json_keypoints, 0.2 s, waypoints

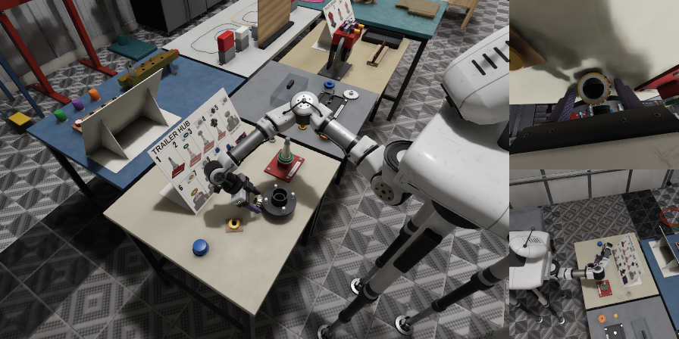R 598 201 36, -44 -43 -79, 70 -71 0, 71. Base. Camera 192 643 944, 44 -47 -77, -73 -68 0
{"arm": {"points": [650.0, 252.0, 131.3, 565.8, 233.0, 36.3, 629.7, 168.1, 36.3]}, "base": [0.0, 0.0, 0.000]}

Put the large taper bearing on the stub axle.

{"arm": {"points": [645.2, 247.4, 125.4, 568.2, 222.5, 29.8, 618.8, 171.2, 29.5]}, "base": [0.0, 0.4, 0.000]}
